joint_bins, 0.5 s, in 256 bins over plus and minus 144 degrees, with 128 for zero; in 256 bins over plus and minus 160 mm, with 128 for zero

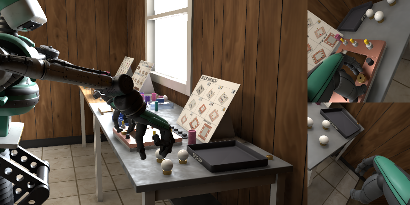R joints 44 104 -48 125 79 -40 24, 439 -368 913, 0 0 -100, 99 17 0, 43, tips 15 18 124, 24 76 126, 6 76 125, -10 40 66, -21 39 60. L joints 102 72 -117 116 68 -33 21, 478 224 818, -1 -1 -100, -84 55 0, 31, tips 15 -23 124, 24 -69 125, 6 -70 125, -10 -41 66, -22 -40 59. Torso joints 226. Base. Camera 189 -1207 1222, 28 94 -19, 96 -29 -1

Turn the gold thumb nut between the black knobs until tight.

128 128 128 128 128 128 128 115 128 128 128 128 128 128 128 128 128 128 128 128 128 128 128 122 120 134 134 104 97 187 82 128 128 128 128 128 128 128 128 128 128 128 128 128 128 128 128 128 128 128
